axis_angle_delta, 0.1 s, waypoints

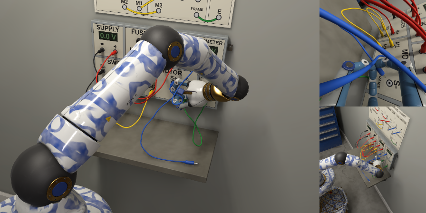R 645 -97 987, 41 79 -46, 81 -8 58, 1, tips 0 -1 133, 12 6 133, -10 6 133. Base. Camera -290 -312 1456, 85 25 -47, 30 -95 5

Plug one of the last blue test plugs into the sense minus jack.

position: 0.0 0.0 0.1; rotation: 0.23 -0.79 -0.57 0.7; gripper: 0.0; thumb: 0.0 0.4 -0.3; index: -0.6 -0.2 -0.3; middle: 0.4 -0.2 -0.3
base: 0.0 0.0 0.0
